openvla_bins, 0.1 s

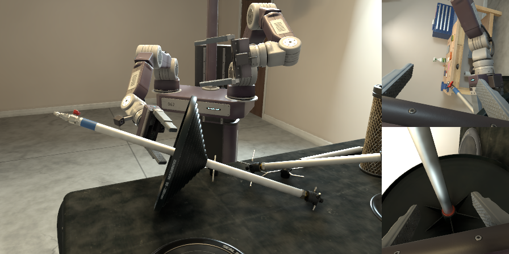R -67 49 813, 48 46 -75, -30 89 35, 90. L 30 -189 898, -99 13 5, 14 95 29, 110. Camera 465, 0 -95 -32

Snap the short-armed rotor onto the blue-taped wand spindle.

122 122 137 128 127 128 232 128 128 128 128 128 128 255
